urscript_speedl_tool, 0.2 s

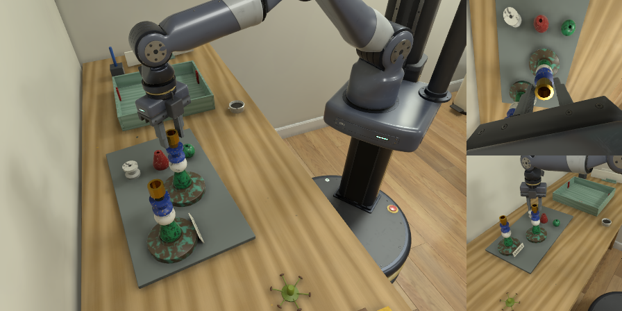R -170 466 596, 0 100 0, 64 0 77, 39. Base. Camera 663, -4 66 75, 100 6 0

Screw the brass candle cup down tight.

speedl(in_tool([0.000, 0.000, 0.000, -0.01, 0.00, -2.08]), a=5)
rq_move(166)
set_base([0.000, 0.000, 0.00])
